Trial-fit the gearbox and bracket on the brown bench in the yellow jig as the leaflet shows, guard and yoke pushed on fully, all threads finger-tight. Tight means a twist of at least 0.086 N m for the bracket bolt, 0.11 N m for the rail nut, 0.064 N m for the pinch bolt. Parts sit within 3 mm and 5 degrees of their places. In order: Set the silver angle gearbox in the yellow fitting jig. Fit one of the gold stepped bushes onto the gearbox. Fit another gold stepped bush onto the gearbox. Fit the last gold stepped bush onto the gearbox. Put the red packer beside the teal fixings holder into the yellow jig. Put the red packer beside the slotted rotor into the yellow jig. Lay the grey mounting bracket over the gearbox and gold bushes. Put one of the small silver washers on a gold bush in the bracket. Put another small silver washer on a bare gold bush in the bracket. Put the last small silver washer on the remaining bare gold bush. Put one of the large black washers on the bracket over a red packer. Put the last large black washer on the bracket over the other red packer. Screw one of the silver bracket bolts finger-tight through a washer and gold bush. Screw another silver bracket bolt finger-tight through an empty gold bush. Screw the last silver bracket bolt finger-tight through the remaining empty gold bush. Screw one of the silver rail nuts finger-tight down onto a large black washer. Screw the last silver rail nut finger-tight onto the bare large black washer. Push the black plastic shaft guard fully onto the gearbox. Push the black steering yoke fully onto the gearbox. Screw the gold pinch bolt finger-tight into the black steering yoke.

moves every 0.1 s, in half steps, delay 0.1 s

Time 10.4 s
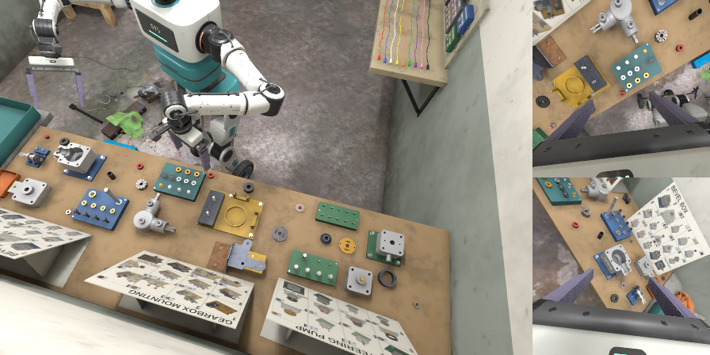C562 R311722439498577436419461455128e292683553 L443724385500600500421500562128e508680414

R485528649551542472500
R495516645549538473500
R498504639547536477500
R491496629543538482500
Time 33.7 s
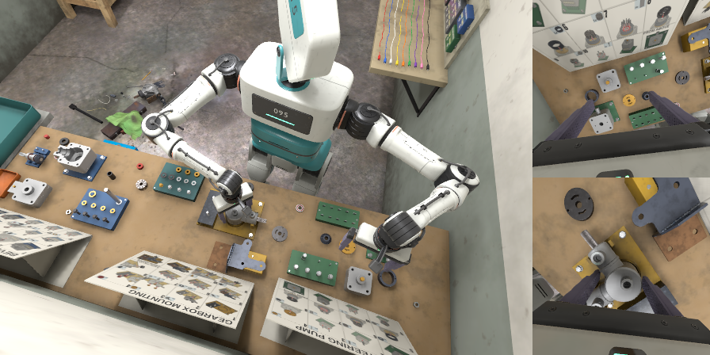C562 R480768350501600500413501450096e419696394 L581724301500600500410500543128e639681343

hold
R498502501 L497500499
hold
L500500500
hold
R502494499
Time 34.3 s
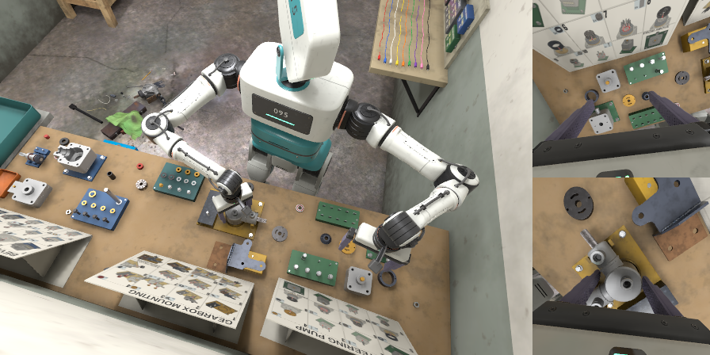C562 R480768350501600500413501450096e419696394 L581724301500600500410500543128e638681343

R502480499
R500458500
R500432500e496460498
R500412500e496450498
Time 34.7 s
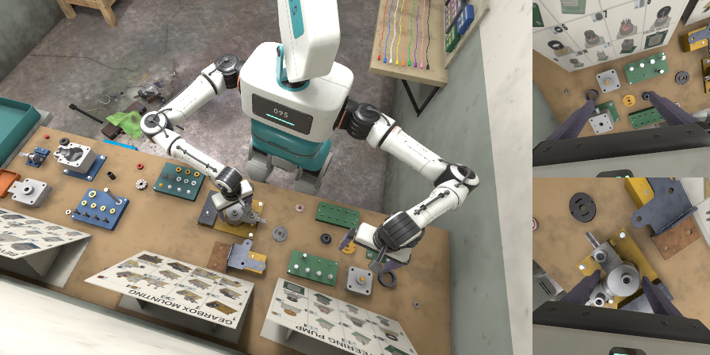C562 R480762350501600500413500450096e419694394 L581724301500600500410500543128e638681343

R500400500e500444496
R499396503
R496396505 L500498500
R482408513
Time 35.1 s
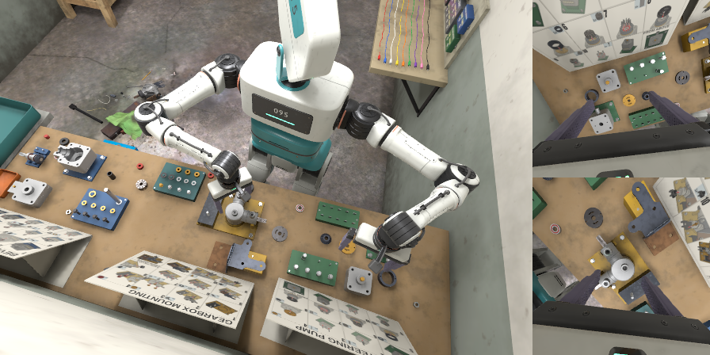C562 R480739350501600500413500450096e419682393 L581724301500600500410500543128e639681343

R460432530
R442456544
R433476552
R443490545501500502500
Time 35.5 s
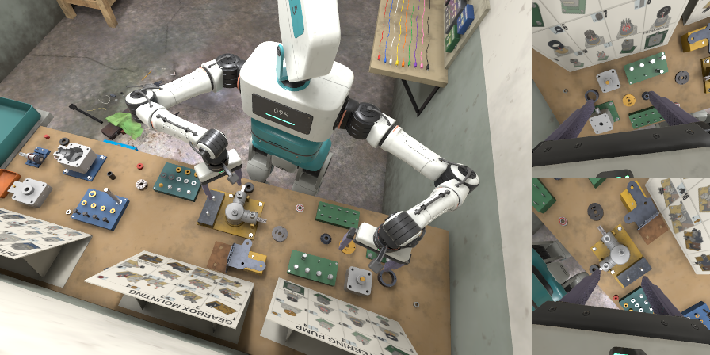C562 R471726357501600500413500450096e413675400 L581724301500600500410500543128e639681343

R461496532e475492539
R480498517e487482525
hold
R498500501
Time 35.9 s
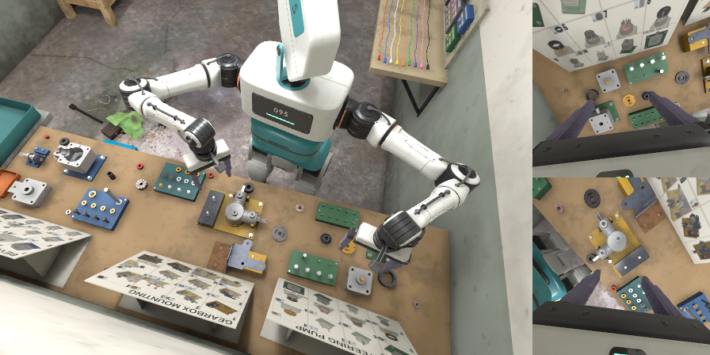C562 R463725363500600500413500450096e407674410 L581724301500600500410500543128e639680343

hold
hold
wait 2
R501500497
hold
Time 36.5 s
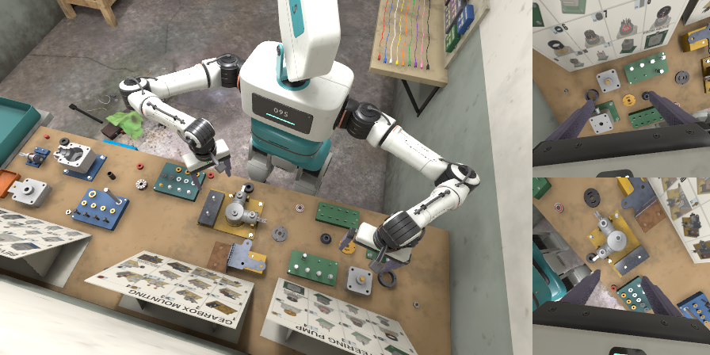C562 R463725363500600500413500450096e406673410 L581724301500600500410500543128e639680343

hold
hold
B500500494
B500500480
B500500463
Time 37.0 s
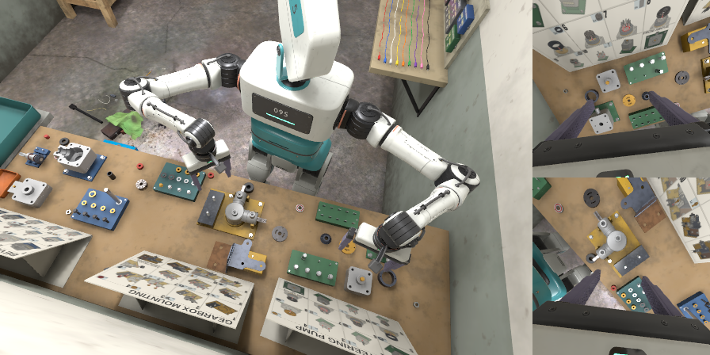C562 R463725363500600500413500451096e407673410 L581724301500600500410500543128e638680343

R497502502 L497500499 B500500452
L497500499 B500500451
B500500460
B500500478
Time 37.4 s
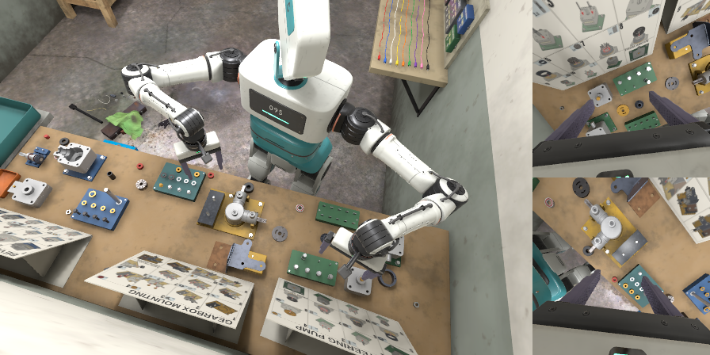C562 R454725373500600500407500462096e404673427 L563724296500600500416500555128e625680330

R502498499
R503498498 L503500501
hold
hold
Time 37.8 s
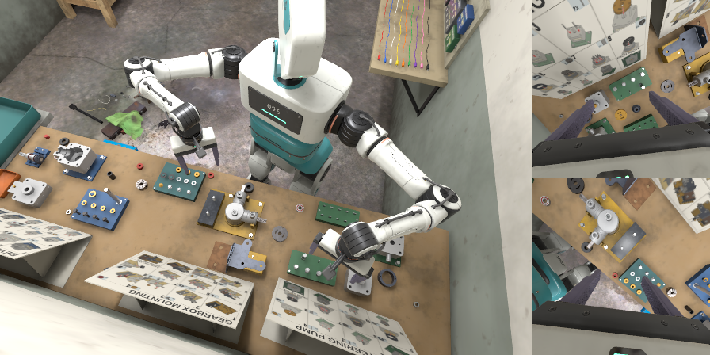C562 R452725376500600500406500466096e404673432 L558724294500600500418500558128e621680326

hold
hold
R500500500500498500460
R496506505500492500460
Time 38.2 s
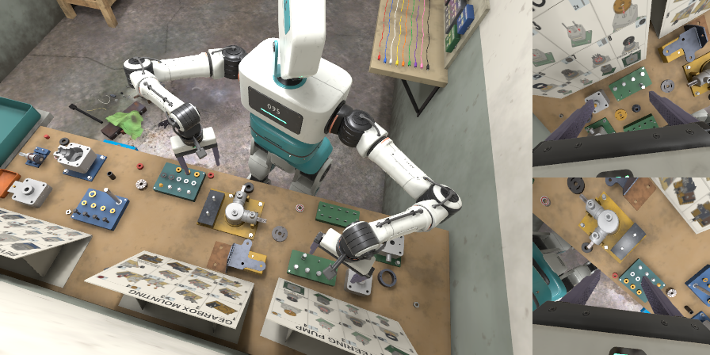C562 R452725376500600500406500466096e404673432 L558724295500600500418500558128e621680327

R490514511500484500460
R483526518500470500500
R476538525500454500460
R471546533500444500479
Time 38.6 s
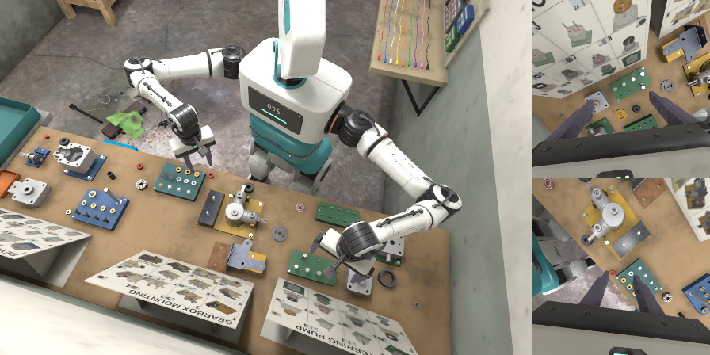C562 R449729379500600500414500450056e403676435 L558724295500600500418500558128e621680327

R466548536500440500500
R467550537500438500500
R469550536500440500500
R471550533500444500500
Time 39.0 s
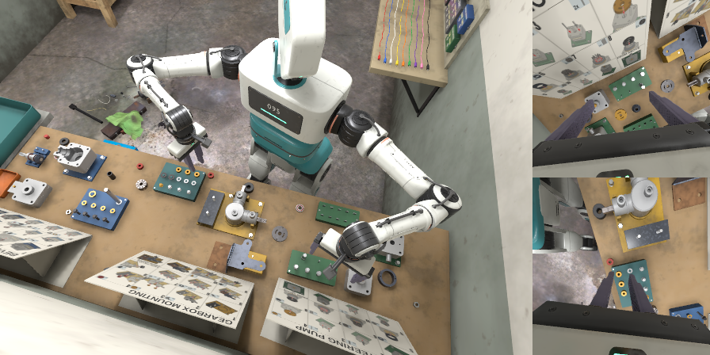C562 R442740387500600500445500417034e400683446 L558724295500600500418500558128e621680327

R475552528500452500500
R481558519500468500500e500516531
R489562509500482500500e499516522
R495552503
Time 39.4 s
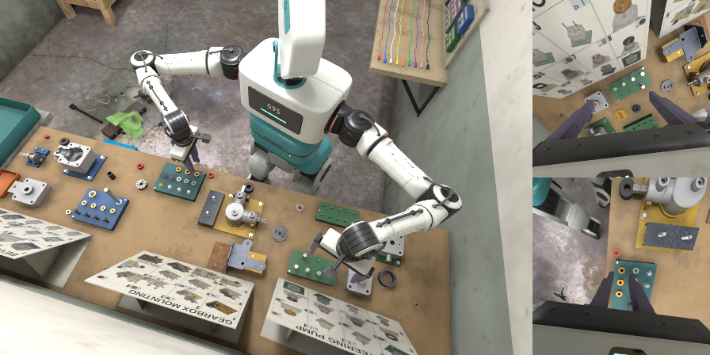C562 R438752392500600500472500404034e399687456 L558724295500600500418500558128e621680327

R498536501
R500520500
R502508499
R502504499
